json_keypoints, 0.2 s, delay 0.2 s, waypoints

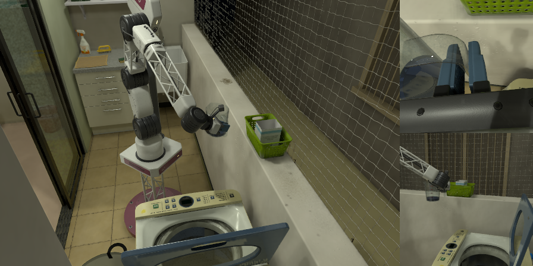R 652 -75 1192, 47 76 -45, 85 -53 -3, 9. Camera 1186 -1083 1955, -46 68 -58, 83 56 -1
{"arm": {"points": [596.5, -166.3, 1245.7, 639.9, -67.1, 1192.0, 664.8, -82.8, 1191.1]}}

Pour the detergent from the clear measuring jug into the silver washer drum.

{"arm": {"points": [644.3, -315.6, 1206.2, 697.8, -221.8, 1152.1, 718.8, -238.2, 1151.0]}}
